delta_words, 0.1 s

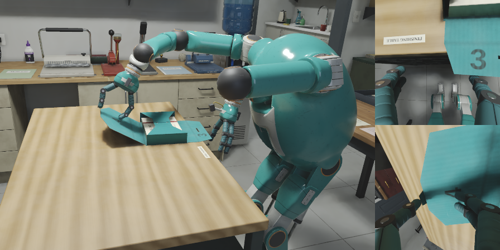R -258 398 1137, -46 84 -29, 86 51 9, 65, tips 0 -41 145, 12 41 146, -12 41 147. L 131 498 1107, -30 93 -20, -23 13 96, 125, tips 0 72 146, 12 -70 147, -12 -71 147. Base. Camera 1335, 2 36 93, 100 -4 0

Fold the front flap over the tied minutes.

R left 5 near 1 tipaway 1 ccw 1 tipright 6 open 1t500499500i500500500m500499500 L left 2 down 5 close 1t500499500i500500500m500500500 B500500500
